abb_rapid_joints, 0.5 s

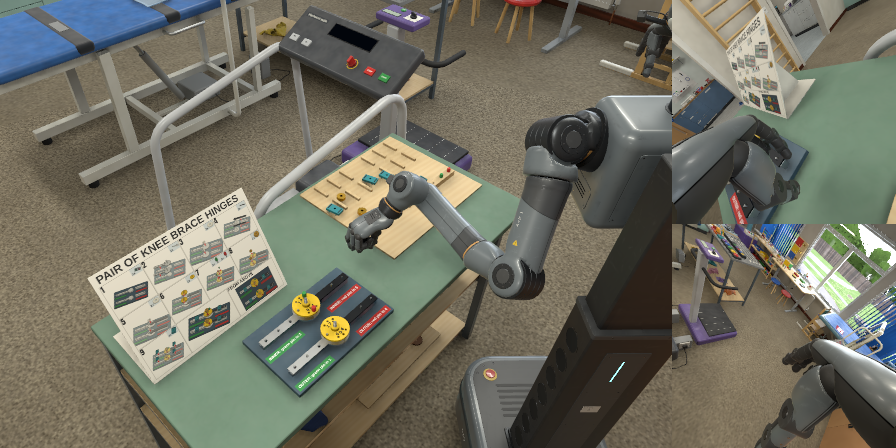R joints 86 79 -53 120 -102 99 -102, 472 -154 476, 0 -1 -100, 94 -34 0, 96, tips 17 -13 122, 29 106 123, 6 107 125, -18 107 121. L joints -40 15 24 120 -9 -86 87, 159 596 102, -1 3 -100, 32 -95 -3, 17, tips 17 -23 123, 26 -70 125, 6 -43 74, -13 -40 66. Torso joints 770. Base. Camera -823 680 1142, 72 -1 -70, -1 -100 0
T_ROB_R: MoveAbsJ [86.1,78.9,-52.8,120.3,-102.5,99.2,-102.3], vmax, fine, tool0;
T_ROB_R: g_MoveTo 96.0;
T_ROB_R: Set_thumb [16.8,-12.7,121.9];
T_ROB_R: Set_index [29.1,106.0,123.5];
T_ROB_R: Set_middle [5.6,107.0,124.6];
T_ROB_R: Set_ring [-18.0,106.8,121.1];
T_ROB_L: MoveAbsJ [-40.0,14.7,24.2,119.6,-9.0,-85.9,86.8], vmax, fine, tool0;
T_ROB_L: g_MoveTo 16.5;
T_ROB_L: Set_thumb [17.1,-23.5,123.4];
T_ROB_L: Set_index [25.6,-69.7,124.9];
T_ROB_L: Set_middle [5.6,-43.3,74.3];
T_ROB_L: Set_ring [-13.1,-40.3,66.2];
Set_torso [770.2];
Set_base [0.0,0.0,0.0];

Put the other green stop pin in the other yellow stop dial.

T_ROB_R: MoveAbsJ [86.1,78.9,-52.8,120.2,-102.4,99.2,-102.4], vmax, fine, tool0;
T_ROB_L: MoveAbsJ [-28.2,15.2,9.0,118.8,-18.5,-94.0,90.0], vmax, fine, tool0;
T_ROB_L: g_MoveTo 16.1;
T_ROB_L: Set_thumb [17.2,-23.4,123.4];
T_ROB_L: Set_index [25.6,-69.0,124.9];
T_ROB_L: Set_middle [5.6,-43.3,74.5];
T_ROB_L: Set_ring [-13.4,-40.7,65.9];
